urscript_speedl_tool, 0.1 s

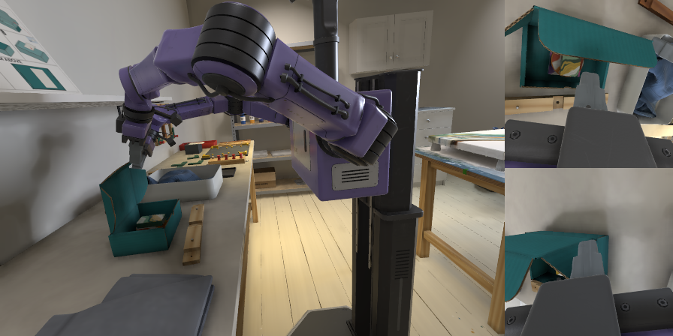R -419 199 851, -28 82 -50, -26 43 86, 0. L -324 121 675, -38 87 32, -8 -38 92, 0. Base. Camera 363, -2 25 97, 100 9 0

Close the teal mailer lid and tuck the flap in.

speedl(in_tool([0.000, 0.000, 0.000, 0.00, 0.00, 0.00]), a=5) # right
rq_move(255) # right
speedl(in_tool([0.020, -0.225, -0.044, -0.17, -0.05, 0.16]), a=5) # left
rq_move(254) # left
set_base([0.000, 0.000, 0.00])
